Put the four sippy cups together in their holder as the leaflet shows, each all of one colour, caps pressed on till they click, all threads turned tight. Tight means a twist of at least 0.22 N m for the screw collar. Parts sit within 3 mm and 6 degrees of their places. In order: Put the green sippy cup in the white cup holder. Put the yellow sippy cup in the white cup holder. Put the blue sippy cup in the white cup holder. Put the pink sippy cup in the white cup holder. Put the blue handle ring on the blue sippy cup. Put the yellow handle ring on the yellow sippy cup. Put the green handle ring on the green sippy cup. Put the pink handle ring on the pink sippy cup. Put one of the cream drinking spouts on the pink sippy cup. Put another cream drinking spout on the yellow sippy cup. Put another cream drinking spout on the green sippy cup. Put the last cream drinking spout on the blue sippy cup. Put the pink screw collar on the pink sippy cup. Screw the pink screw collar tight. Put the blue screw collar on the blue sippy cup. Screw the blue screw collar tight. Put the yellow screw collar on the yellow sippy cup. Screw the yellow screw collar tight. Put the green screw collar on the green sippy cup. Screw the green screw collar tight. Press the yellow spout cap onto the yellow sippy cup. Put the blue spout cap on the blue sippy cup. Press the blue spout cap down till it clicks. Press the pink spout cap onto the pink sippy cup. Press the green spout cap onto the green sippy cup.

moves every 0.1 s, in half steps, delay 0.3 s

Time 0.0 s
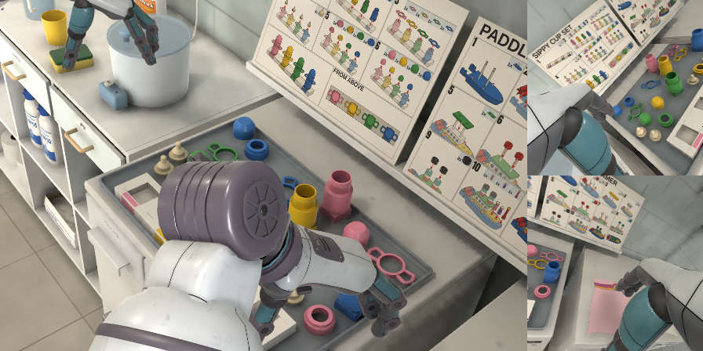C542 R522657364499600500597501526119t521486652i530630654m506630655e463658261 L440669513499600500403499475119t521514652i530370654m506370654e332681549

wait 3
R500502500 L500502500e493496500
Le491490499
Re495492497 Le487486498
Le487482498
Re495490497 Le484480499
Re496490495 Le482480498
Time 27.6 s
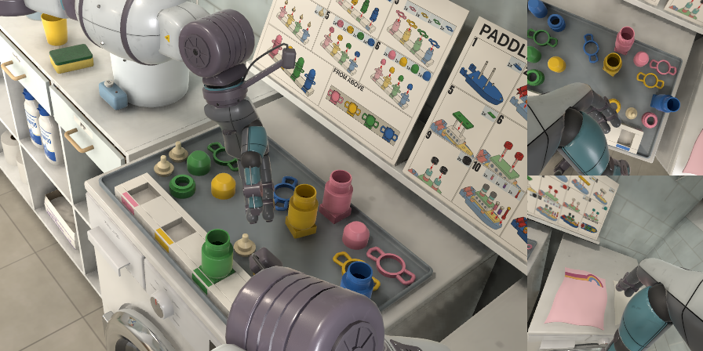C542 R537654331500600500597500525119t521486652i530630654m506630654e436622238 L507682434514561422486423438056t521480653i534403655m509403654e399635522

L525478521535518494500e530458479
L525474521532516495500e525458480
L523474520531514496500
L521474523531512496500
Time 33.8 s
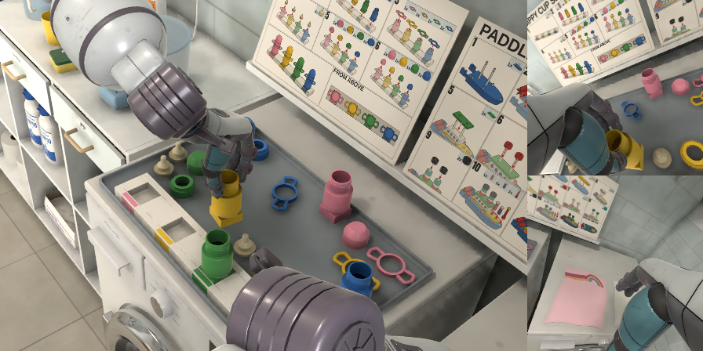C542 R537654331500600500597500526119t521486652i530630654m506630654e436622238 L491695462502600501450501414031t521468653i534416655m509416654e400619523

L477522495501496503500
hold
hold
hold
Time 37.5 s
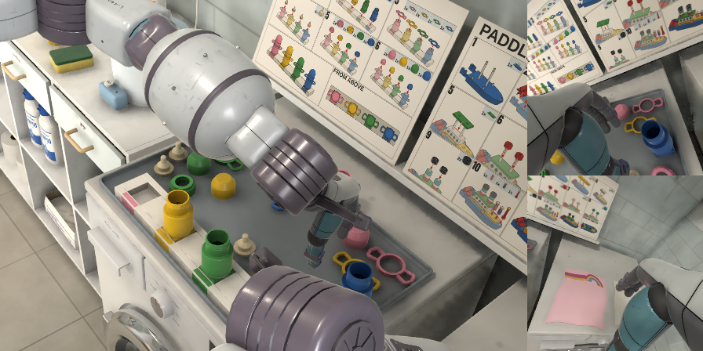C542 R537654331500600500597500525119t521486652i530630654m506630654e436622238 L536697429499600501451500413055t521480653i534404655m509404654e436622478

hold
hold
hold
L503524499t500497500i500502500m500501500
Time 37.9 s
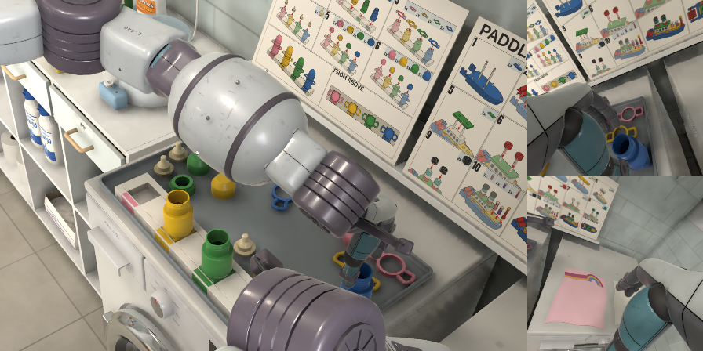C542 R537654330500600500597500525119t521486652i530630654m506630654e436622238 L547700424499600500450500414055t521480653i534404655m509404654e441625466

L503542499t500494500i500505500m500504500
L503542499t500491500i500508500m500508500
L502518501t500489500i500510500m500510500
L502504501t500491500i500510500m500511500
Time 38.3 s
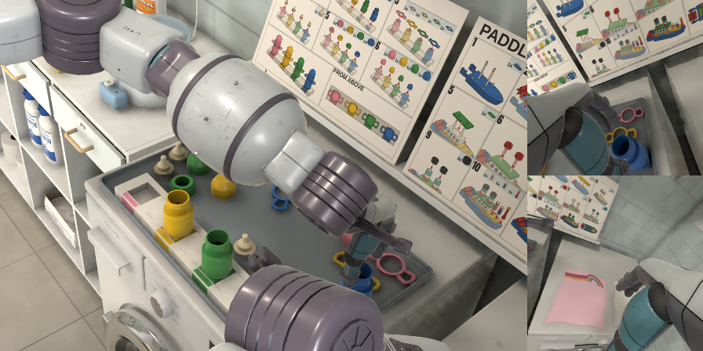C542 R537653331500600500597500526119t521486652i530630654m506630654e436622238 L547701424500600500450500414055t521479653i534404655m509404654e440626466

Lt500497500i500505500m500504500
Lt500501500i500501500m500499500
L498496499t501494498i499502499m500501499
L497478501t502486496i499505498m500505498
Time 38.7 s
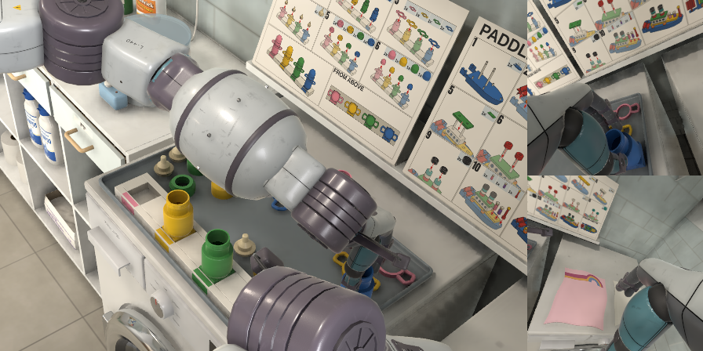C542 R537654331500600500597500526119t521486652i530630654m506630654e436622238 L548707424500600501450500414034t521469653i534415655m509414654e441629465

L491454499500502500500t502485496i499507498m500506498
L471436493500504500500t501487497
L447436486500506500500i499508498m499507498
L424456481500508500500t501486497i499509498
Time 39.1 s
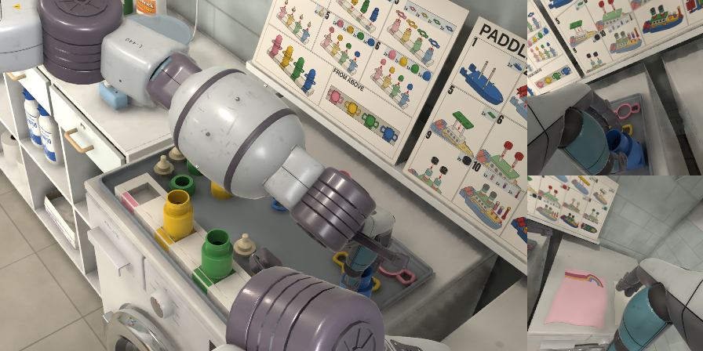C542 R537654331500600500597500526119t521486652i530630654m506630654e436622238 L547706424500600501450500414032t521468653i534415654m509415654e441628466

L409478478500508500500t501485497m499508498
L399496475499510502500m500507498
L399502475501510503500
L399506475499510504500
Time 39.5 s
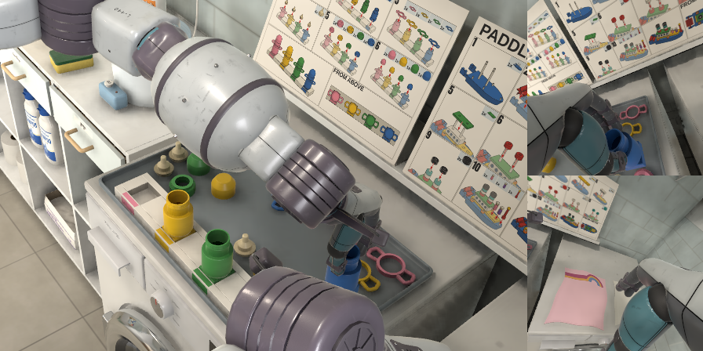C542 R537654331500600500597500526119t521486652i530630654m506630654e436622238 L538694422501600501446501416031t522467652i534416654m509415654e438621475

L406514476499508504500
L434528483499506504500
L467540492
L491532496
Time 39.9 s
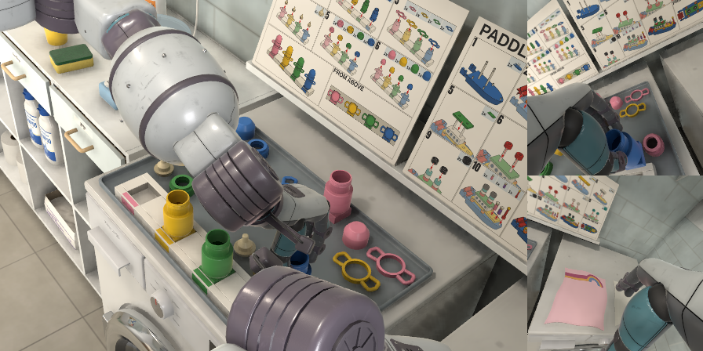C542 R537654331500600500597500526119t521486652i530630654m506630654e436622238 L518694417502600501440502420031t521467653i534416654m509416654e432619485

hold
hold
hold
hold
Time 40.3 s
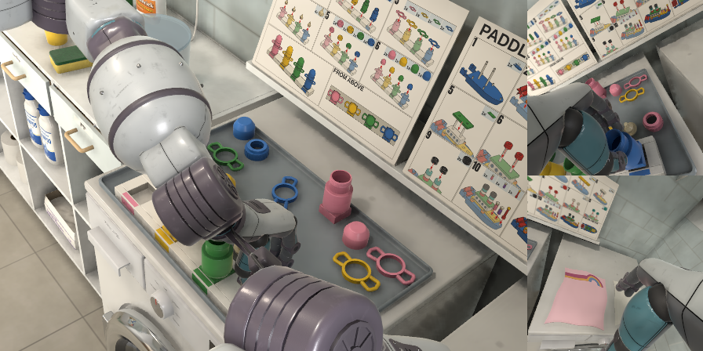C542 R537654331500600500597500526119t521486652i530630654m506630654e436622238 L509699415500600501438501421031t521467653i534416654m509416654e431622488

hold
L498508499501502498500
L499518497504502498500
L499528497
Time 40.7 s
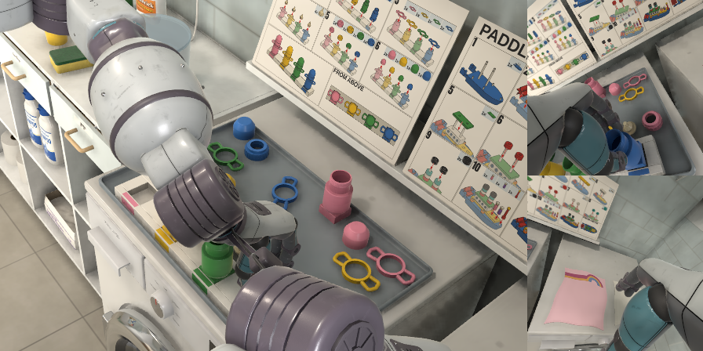C542 R537653331500600500597500526119t521486652i530630654m506630654e436622238 L509699415500600501438500421031t521467653i534416654m509416654e431622488

L501528498
L500518500
hold
L499500502
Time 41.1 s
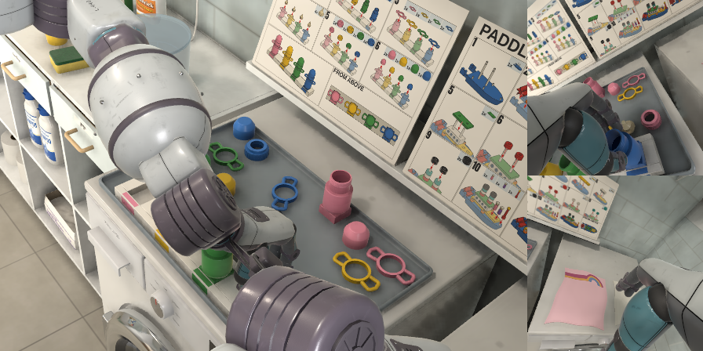C542 R537654331500600500597500526119t521486652i530630654m506630654e436622238 L509703414501600502438502422031t521467653i534416654m509416654e431623487

hold
Lt500488498i499506499m500505499
L500500500t500496499i500502499m500502499
L500498500t500501500i500499500m500499500
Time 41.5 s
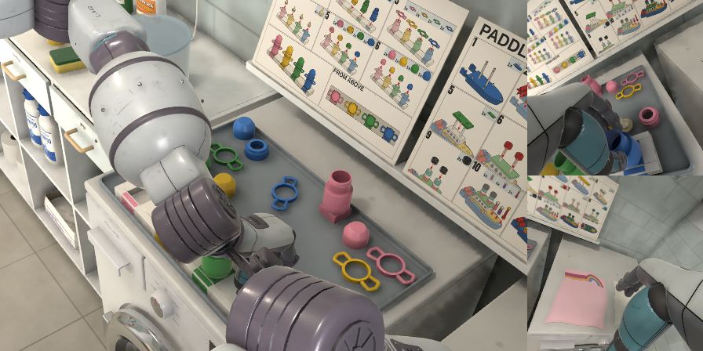C542 R537654331500600500597500526119t521486652i530630654m506630654e436622238 L509705414501600502438502422031t521467653i534416654m509416654e431625487

hold
Li500499500m500499500
Lt500501500i500499500m500499500
L500494500t500503500i500497500m500497500
L502472504t500508500i500493500m500493500
L505448511t500510500i500490500m500490500
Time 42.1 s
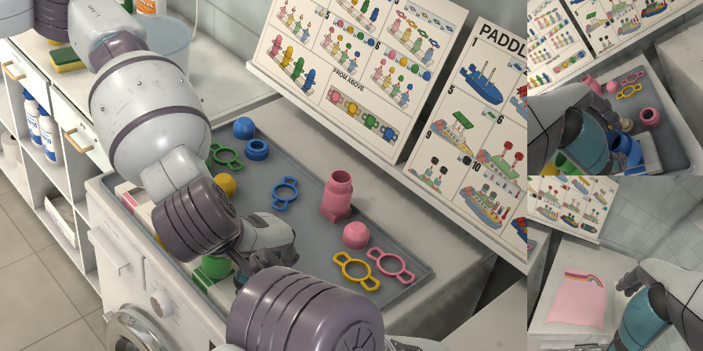C542 R537654331500600500597500526119t521486652i530630654m506630654e436622238 L509705414501600502438502422035t521469653i534414654m509414654e431625487

L520436535i500493500m500493500
L533444560
L548468587500498500500
L555492598
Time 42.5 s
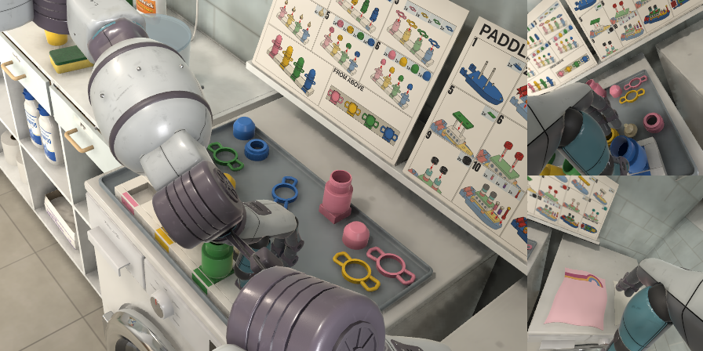C542 R537654330500600500597500526119t521486652i530630654m506630654e436622238 L510696417501600502438502422054t521479653i534405654m509404654e430620489

L558508605497496501500i499500500
L559508606
L558508605
L557508602501498498500
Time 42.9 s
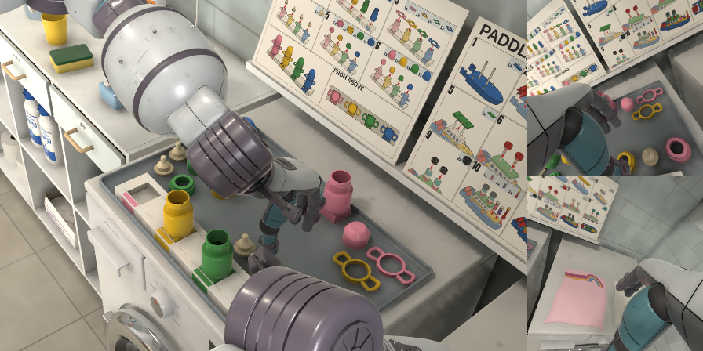C542 R537654331500600500597500526119t521486652i530630654m506630654e436622238 L519693433500600502438502421055t521480653i534404654m509404654e427617494

L556510604501496498500
L558510605
L558510605498498499500
L557510599499498497500
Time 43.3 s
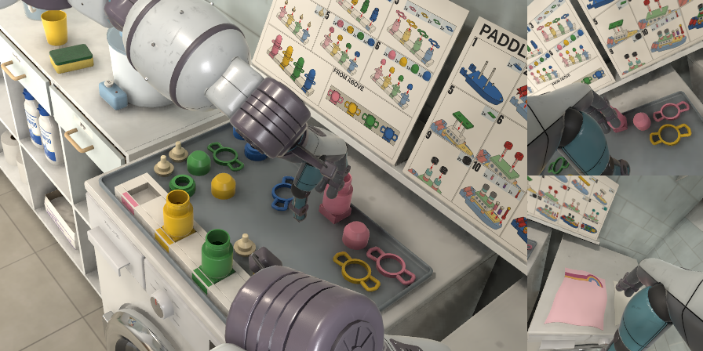C542 R537653331500600500597500525119t521486652i530630654m506630654e436622238 L531694454500600501440501420056t521480653i533404654m509404654e423618499

L544518579499498497500
L529526550
L515520522
L506510506
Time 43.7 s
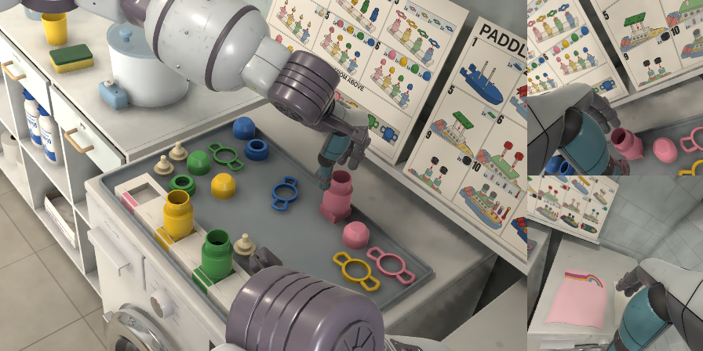C542 R537654331500600500597500525119t521486652i530630654m506630654e436622238 L543696475499600500442500419056t521480653i533404654m509404654e423620500

hold
hold
hold
hold
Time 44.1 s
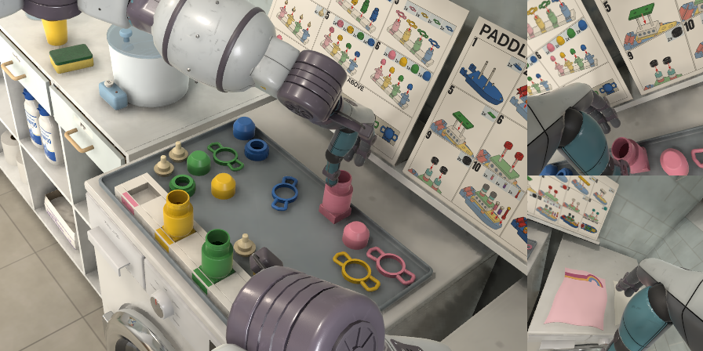C542 R537654331500600500597500526119t521486652i530630654m506630654e436622238 L545700480500600500442500419056t521480653i533404654m509404654e423622499

L498526499t500496500i500503500m500503500
L498546499t500493500i500507500m500506500
L498546499t500490500i500509500m500509500
L503520499t500489500i500510500m500511500
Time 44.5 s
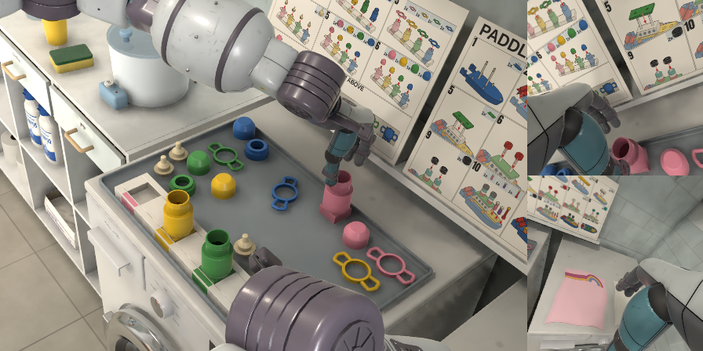C542 R537654331500600500597500526119t521486652i530630654m506630654e436622238 L545700480500600500442501419056t521480653i533404654m509404654e423622500

L500506500t500501500i500499500m500499500
Lt500496499i500502500m500502500
Lt501490498i500504499m500504499
L500496500t502482496i499510498m500510497
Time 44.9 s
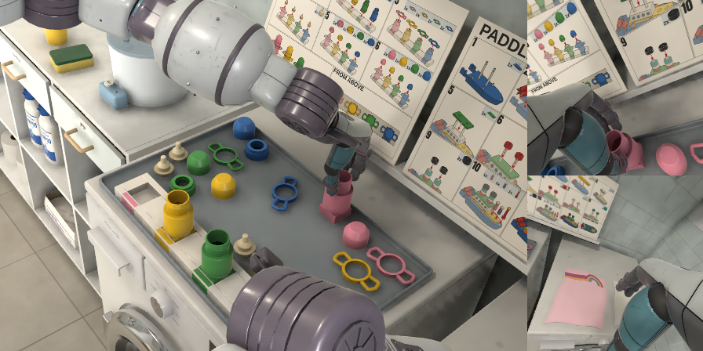C542 R537654331500600500597500526119t521486652i530630654m506630654e436622238 L545707480500600500442500419035t521469653i533415654m509414654e423626499

L496476499t501488497i499507498m500506498
L486454500t501488497i499508498m500507498
L457444500i499507499
L427454502
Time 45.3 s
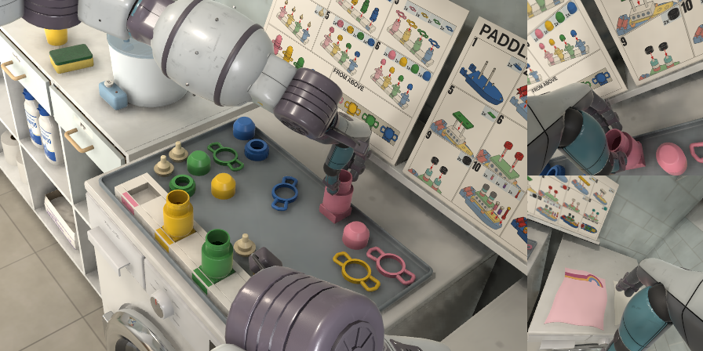C542 R537654331500600500597500526119t521486652i530630654m506630654e436622238 L545707479500600500442500419031t522467653i533415654m509415654e423626499

L404472504t501487497i499507499
L394488505t501485496i499508498
L391496502
L391496502
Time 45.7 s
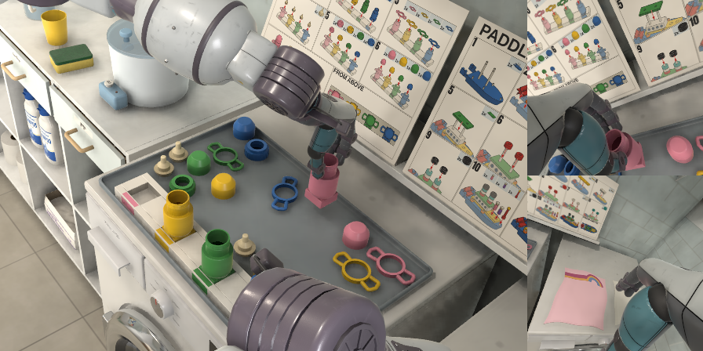C542 R537654330500600500597500526119t521486652i530630654m506630654e436622238 L535697480501600501442501419031t522467653i533415654m509415654e418621506

L391496502t501485497m499507498
L391498502
L391498502498502503500
L391498502e431490543
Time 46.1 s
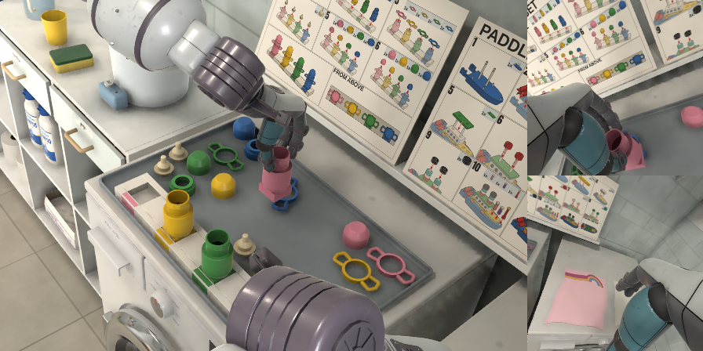C542 R537654331500600500597500526119t521486652i530630654m506630654e436622238 L513695480502600501442502419031t522467652i533415654m509415654e403618520

L391496502
L391496502501500503500
L391498502
L391498502
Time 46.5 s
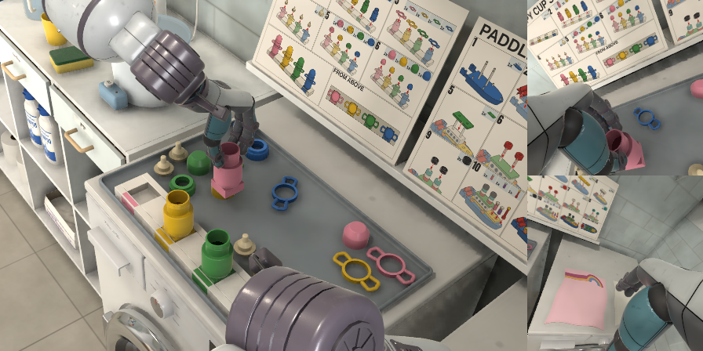C542 R537654331500600500597500526119t521486652i530630654m506630654e436622238 L491694481501600500441501419031t522467653i533415654m508415654e388617531

L392502501
L398508502499502502500e425500527
L430524502
L463536502
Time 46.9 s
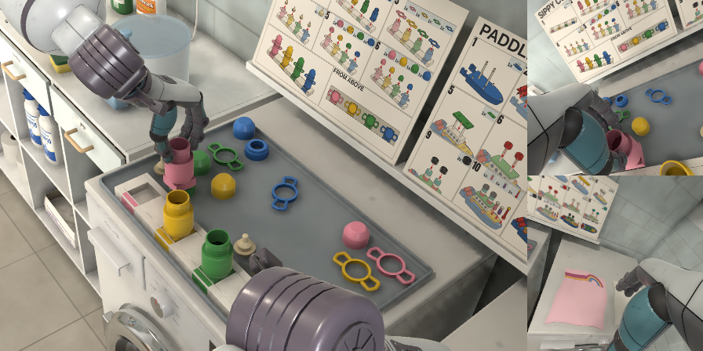C542 R537654331500600500597500526119t521486652i530630654m506630654e436622238 L469693481501600501441502419031t522467653i533415654m508415654e373617538

L487532501
L497514501
hold
hold
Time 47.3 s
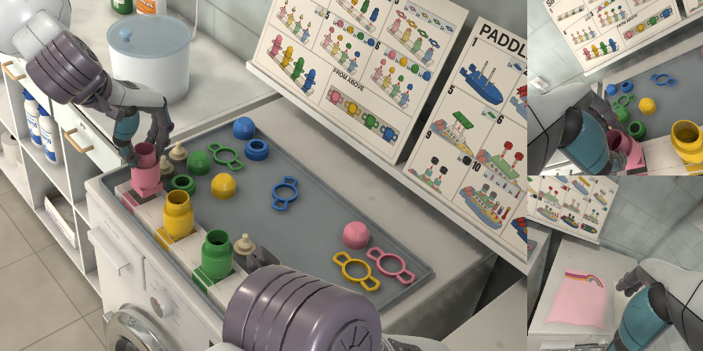C542 R537653331500600500597500525119t521486652i530630654m506630654e436622238 L456698481501600500440501420031t522467653i533415654m508415654e362619542

Lt500485496
L500500500
L498506499
L494512498500502500500
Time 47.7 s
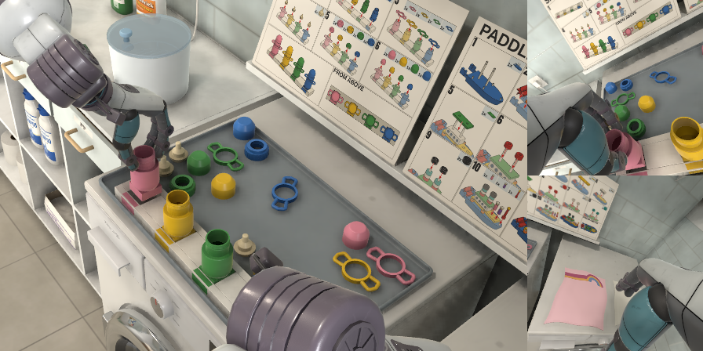C542 R537654331500600500597500526119t521486652i530630654m506630654e436622238 L456699481501600500440501420031t522467653i533415654m508415654e362619542

L493522500500504500500
L494528501
L497526501
hold
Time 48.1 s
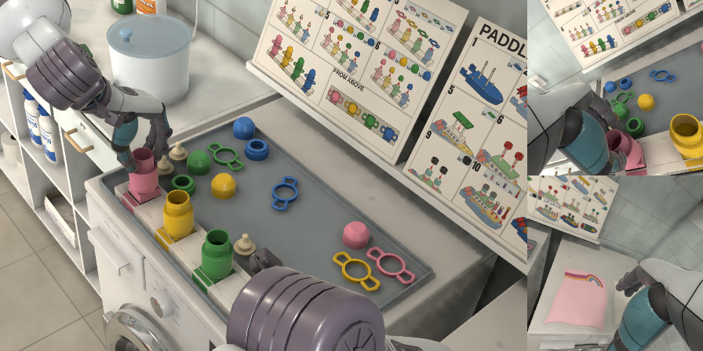C542 R537654331500600500597500526119t521486652i530630654m506630654e436622238 L455700481501600500439501421031t521467653i533416654m508415654e362620542

L501504498
hold
hold
Lt500493498i500504499m500503499
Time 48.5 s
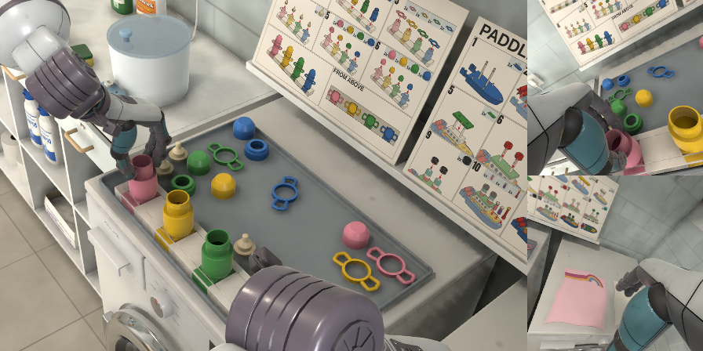C542 R537654331500600500597500526119t521486652i530630654m506630654e436622238 L455704481501600500439501421031t521467653i533416654m508415654e361622542

L500498500t500501500i500501500m500501500
Li500499500m500499500
hold
Lt500499500i500499500m500499500
L500496500t500501500i500499500m500499500
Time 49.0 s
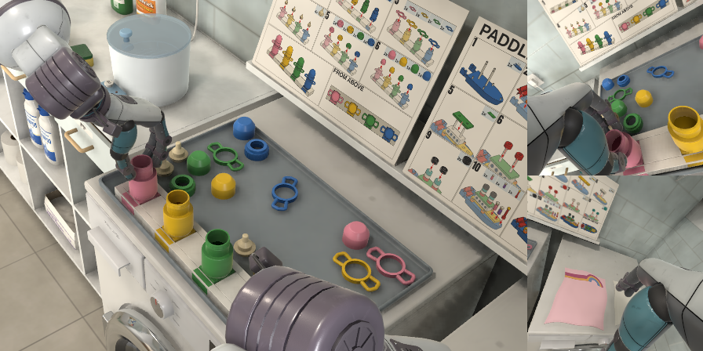C542 R537654331500600500597500526119t521486652i530630654m506630654e436622238 L455704481501600500439501421033t521469653i534415654m508415654e362622542

L499484502t500505500i500495500m500495500
L500472500t500511500i500491500m500491500
L500466500i500491500m500491500
L498470499i500495500
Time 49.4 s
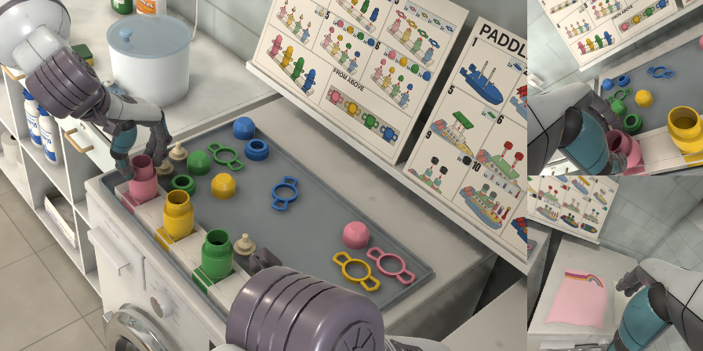C542 R537654331500600500597500526119t521486652i530630654m506630654e436622238 L455704481501600500439501421036t521470653i534413654m508413654e362622542

L500480500
hold
hold
Lm501500500
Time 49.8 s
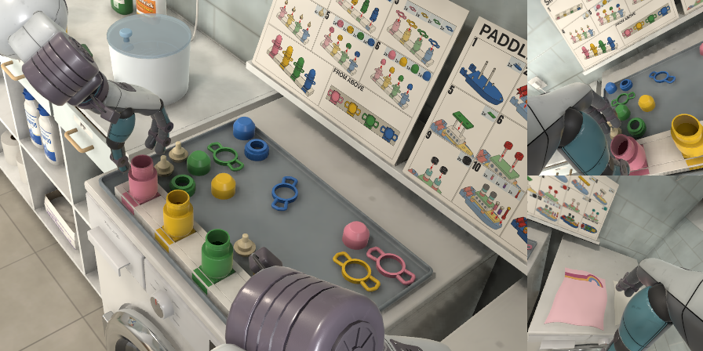C542 R537654331500600500597500526119t521486652i530630654m506630654e436622238 L454698481501600500439501421055t521480653i534404654m508404654e360620543

hold
Lt501504501i499495501m500506498
Lt500514502i495484502m498525485
Lt500525501i494476501m498539461
Lt501524499i493474498m500532450
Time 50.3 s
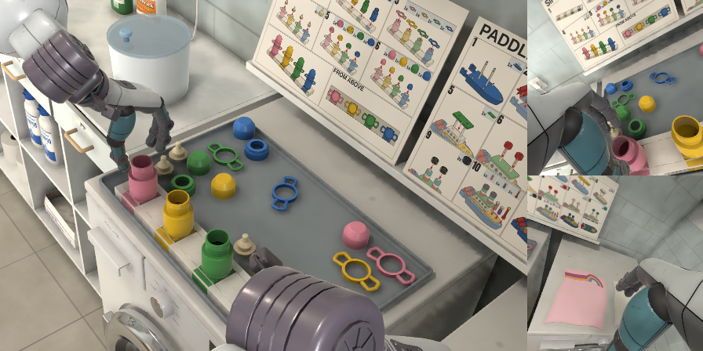C542 R537654331500600500597500526119t521486652i530630654m506630654e436622238 L455697481501600500439501421056t521481653i534404655m509403654e360619543

Lt501519497i493483496m501516462
Li494492497m501503479
Lm501501490
Li499499500
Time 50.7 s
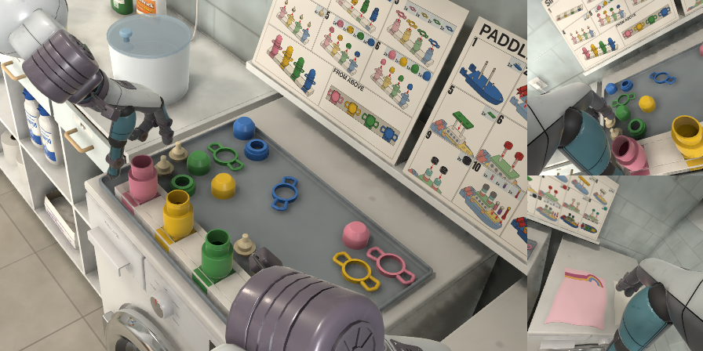C542 R537654331500600500597500526119t521486652i530630654m506630654e436622238 L455697481501600500439501421076t521507654i526376655m508444608e360619543

Lm500500498
hold
L503496499501498498500t500498501i500509502
L513480502501492498500t500495501i500511502
L534472503500484500500t500492501i500511501e538484489
